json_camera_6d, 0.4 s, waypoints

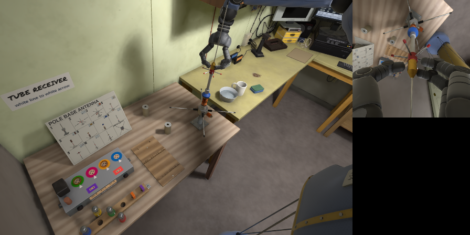R 189 -263 1005, -21 88 41, 93 32 -20, 29, tips 0 -25 159, 15 30 161, -15 23 160. Base. Camera 1837, 6 -67 -74
{"arm": {"position": [0.189, -0.263, 1.005], "rotation": [0.312, -0.340, 0.887, 0.926, 0.319, -0.204], "gripper": 0.029, "thumb": [0.000, -0.025, 0.159], "index": [0.015, 0.030, 0.161], "middle": [-0.015, 0.023, 0.160]}, "base": [0.000, 0.000, 0.000]}

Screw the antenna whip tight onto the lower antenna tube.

{"arm": {"position": [0.200, -0.283, 1.001], "rotation": [0.380, -0.336, 0.862, 0.895, 0.370, -0.251], "gripper": 0.043, "thumb": [0.000, -0.033, 0.159], "index": [0.015, 0.032, 0.160], "middle": [-0.015, 0.032, 0.160]}, "base": [0.000, 0.000, 0.000]}
